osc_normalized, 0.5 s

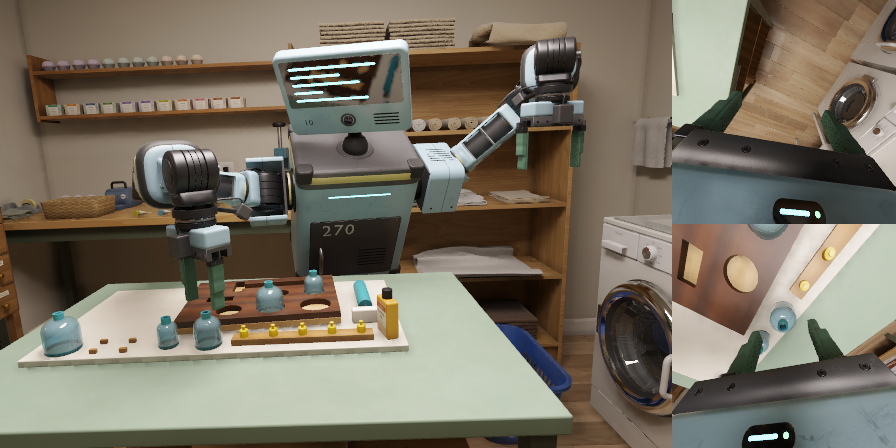R 595 -366 98, 0 1 -100, 76 65 1, 64. L 492 332 282, 0 0 -100, 0 100 0, 110. Base. Camera 1310 -259 344, -97 16 -19, 17 98 -4

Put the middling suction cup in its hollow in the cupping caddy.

[0.008, -0.010, -0.067, -0.001, 0.004, -0.012, -0.16, 0.000, 0.000, 0.000, 0.000, 0.000, 0.000, -1.00, 0.000, 0.000, 0.000]
